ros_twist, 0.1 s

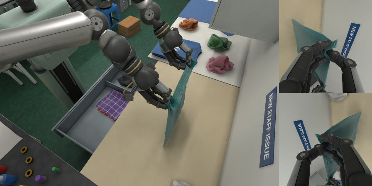R 761 -84 1165, 72 3 -69, -69 4 -72, 0, tips 0 -3 142, 23 -3 142, 0 14 148, -23 1 144. L 757 120 1162, 72 -3 -70, 70 4 71, 2, tips 0 10 145, 23 4 144, 0 -9 148, -23 1 144. Base. Camera 832 -357 1592, -32 49 -81, 87 49 -4

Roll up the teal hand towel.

right_twist: {linear: {x: 0.074, y: -0.003, z: 0.004}, angular: {x: 0.00, y: -0.13, z: 0.01}}
right_gripper: {position: 0.000}
right_thumb: {thumb_x: 0.000, thumb_y: 0.000, thumb_z: 0.000}
right_index: {index_x: 0.000, index_y: 0.000, index_z: 0.000}
right_middle: {middle_x: 0.000, middle_y: 0.000, middle_z: 0.000}
right_ring: {ring_x: 0.000, ring_y: 0.000, ring_z: 0.000}
left_twist: {linear: {x: 0.074, y: -0.001, z: 0.005}, angular: {x: 0.00, y: -0.13, z: 0.04}}
left_gripper: {position: 0.000}
left_thumb: {thumb_x: 0.000, thumb_y: 0.000, thumb_z: 0.000}
left_index: {index_x: 0.000, index_y: 0.000, index_z: 0.000}
left_middle: {middle_x: 0.000, middle_y: 0.000, middle_z: 0.000}
left_ring: {ring_x: 0.000, ring_y: 0.000, ring_z: 0.000}
cmd_vel: {linear: {x: 0.000, y: 0.000}, angular: {z: 0.00}}
